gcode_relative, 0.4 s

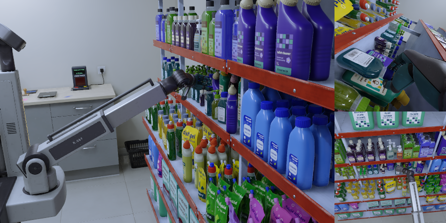R 908 128 468, 94 1 -35, -1 100 1, 29, tips 15 24 122, 21 69 123, 4 68 123, -13 63 119, -28 64 108. Base. Camera 313 -1483 832, 22 94 -27, 97 -23 -4

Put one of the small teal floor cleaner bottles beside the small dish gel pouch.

G91 G1 X0.2 Y0.4 Z1.0 A0.0 B0.0 C0.0 S12.1
M100 (thumb) 1.3 14.6 -5.7
M100 (index) -0.7 -10.2 -3.0
M100 (middle) -0.2 -7.7 -2.2
M100 (ring) 0.0 -1.9 0.0
M100 (little) 0.0 -2.1 0.0
